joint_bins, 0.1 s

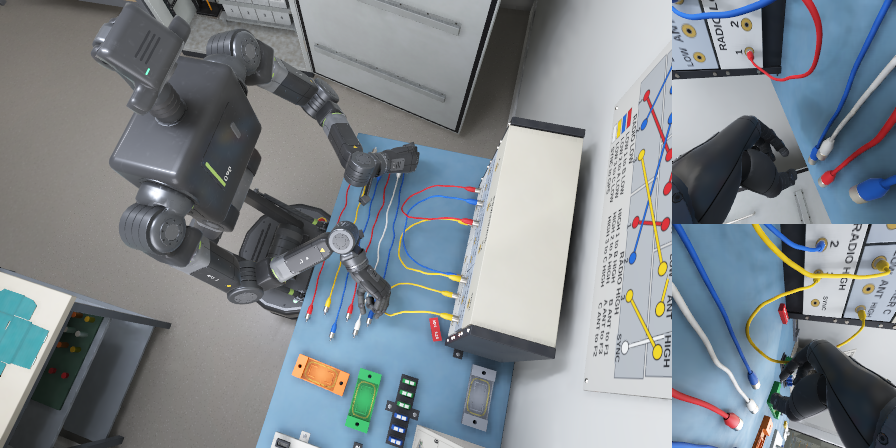R joints 15 6 -33 101 -45 -94 5, 451 -220 57, -1 -77 -64, 100 -2 0, 10, tips 15 29 124, 15 65 125, 6 43 74, -10 40 66, -21 39 59. L joints 22 22 -46 107 -29 -106 20, 428 257 58, -6 76 -64, -100 -8 0, 10, tips 15 -29 124, 15 -65 126, 6 -43 75, -10 -40 66, -21 -39 59. Torso joints 387. Base. Camera 529 -346 1150, -21 29 -93, 95 29 -12

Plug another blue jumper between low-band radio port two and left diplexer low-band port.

127 128 128 127 127 129 130 21 128 129 128 128 127 128 128 128 128 128 128 128 128 128 128 127 128 128 127 127 130 130 27 128 128 128 128 128 128 128 128 128 128 128 128 128 128 128 128 128 128 128
